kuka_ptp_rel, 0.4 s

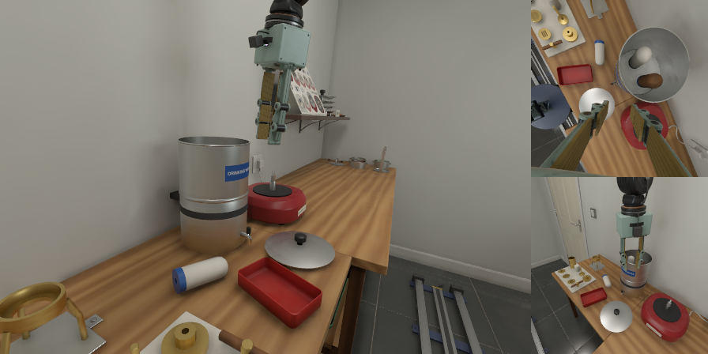R joints 10 26 115 -1 33 113, 717 -123 321, 11 -2 -99, 83 -54 10, 54. Torso joints 164. Camera 414 471 372, 44 -86 -25, -88 -47 6

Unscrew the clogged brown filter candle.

PTP_REL {A1 -1.13, A2 3.49, A3 -11.75, A4 0.45, A5 12.29, A6 33.95}
